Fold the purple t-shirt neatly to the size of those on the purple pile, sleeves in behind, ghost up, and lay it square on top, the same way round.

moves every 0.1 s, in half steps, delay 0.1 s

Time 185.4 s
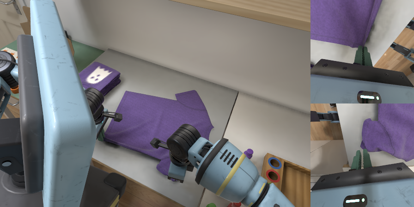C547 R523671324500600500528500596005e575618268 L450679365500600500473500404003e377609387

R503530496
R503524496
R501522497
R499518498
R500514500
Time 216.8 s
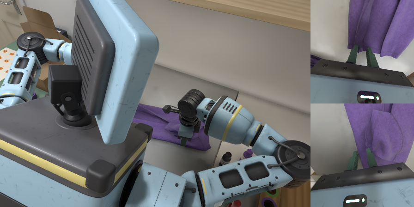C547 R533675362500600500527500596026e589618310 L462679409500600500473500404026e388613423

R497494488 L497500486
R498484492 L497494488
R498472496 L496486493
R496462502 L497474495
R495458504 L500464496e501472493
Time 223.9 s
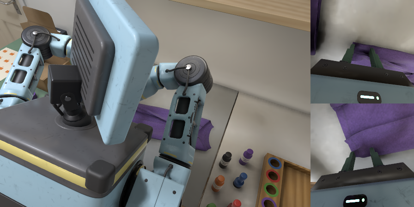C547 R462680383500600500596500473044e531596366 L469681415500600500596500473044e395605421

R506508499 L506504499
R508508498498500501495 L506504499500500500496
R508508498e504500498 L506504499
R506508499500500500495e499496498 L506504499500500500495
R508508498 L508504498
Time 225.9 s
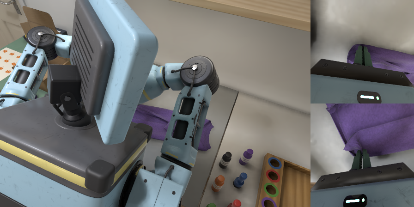C547 R466680381500600501596500473006e535595364 L474681414500600500596500473004e400606421

hold
hold
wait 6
R504492498 L502490499
R505478497 L504474498
R505468497 L505464497
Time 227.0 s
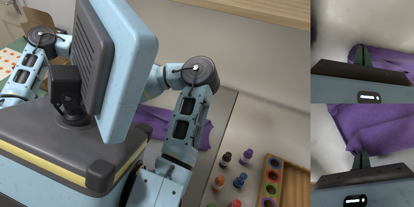C547 R467679381500600500596500473003e535595364 L474679414500600500596500473002e400605421

R507462496 L509460496
R513458496 L515458495
R518456496e519472475 L520456495
R526454494500500500500e526474472 L526454494
R530454492 L530452492
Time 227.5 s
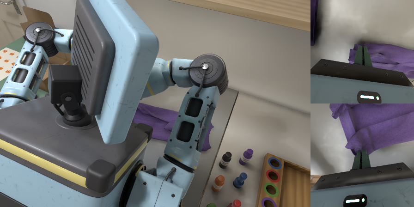C547 R470668380500600500596500473003e539590359 L478668413500600500596500473002e402601419

R536454491 L537452489
R539456492 L539454490e538476482
R540456491e545504474 L541456489
R543458488e548512474 L543458488
R544460490 L546458489
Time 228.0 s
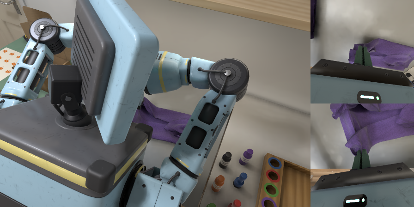C547 R480655377500600500596500473003e550587351 L488656410500600500596500473002e410595415

R546462489 L546462489
R545464487e540506467 L547462486
R545466487e540518473 L547466486
R544470490e536516473 L547470488
R544474490 L546474489
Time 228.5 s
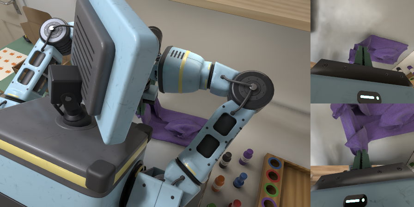C547 R492645374499600500596500473003e561589342 L501645406500600500596500473002e422592409

R542480490 L541478489
R539482490 L541480489
R536486491502500499500 L537486489
R530490492 L531492491
R518494496 L518496496
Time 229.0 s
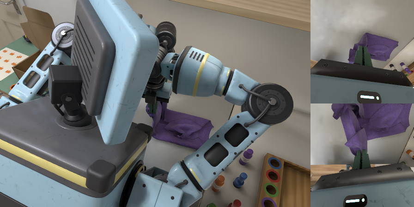C547 R503641371500600500596500473003e569591334 L512640403500600500596500473002e434592402

hold
hold
hold
hold
hold
hold
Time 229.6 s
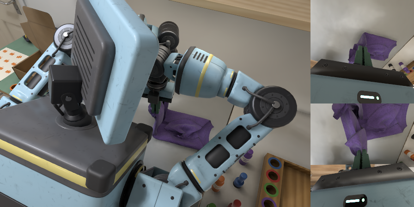C547 R504640370500600500596500473003e571592332 L513640403500600500596500473002e436592401

R498500501
R496500502 L496500502 B499500499
R495500504 L494500505500498500500 B499500497
R494500505500498500500 L492500506 B500499494
R490500507500496500500 L488500508500496500500 B500499492
R489502510500496500500 L486500512 B500499491
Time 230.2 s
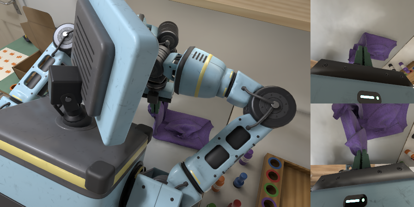C547 R504640370500600500596500473003e570592332 L513640403500600500596500473002e436592401

R487500511500496500500 L482500513500496500500 B499499490
R485500514500494500500 L478498515500494500500 B499498488
R483500515500494500500 L478500513500494500500 B499498486
R483500515500494500500 L476500519500494500500 B499498484
R480500519500492500500 L472500520500494500500 B499498483
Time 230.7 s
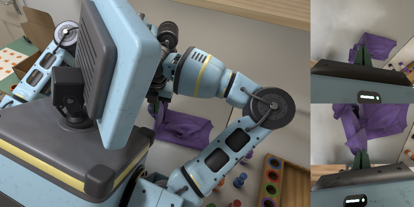C547 R504640371500600500596500473003e569591330 L513640403500600500596500473002e436591404

R478500520500492500500 L469498522500492500500 B499498482
R476500519500492500500e479492521 L469500522500492500500 B499498480
R475500521500492500500 L467500523500492500500 B499498479
R475500521500492500500 L465500524500490500500 B499497479
R473500522500492500500 L462500527500490500500 B499497478
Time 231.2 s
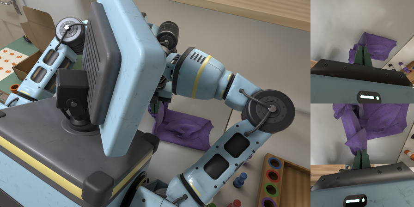C547 R504640371500600500596500474003e567590327 L513640403500600500596500473002e436590408

R473500522501490502500 L462500527499490503500 B499497477
R472500525501490502500 L461500526499492503500 B499498476
R470500526500490500500 L460500527500490500500e459492516 B498497476
R470500526500490500500 L460500528500490500500e456490515 B498497476
R471500523502490499500 L460500527500490500500 B499497476
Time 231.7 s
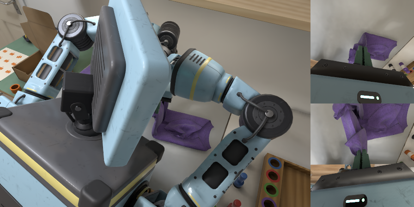C547 R504640371500600500596500474003e564590323 L513640403500600500596500474002e436589413

R472500525502490499500 L460500527500490500500 B499497475
R470502526500490500500 L460500528500490500500 B499497475
R469500524500490500500 L460500528500490500500 B498497476
R471500523500490500500 L461500526500490500500 B498498477
R473500522500490500500e474498524 L461500526500492500500 B499498477
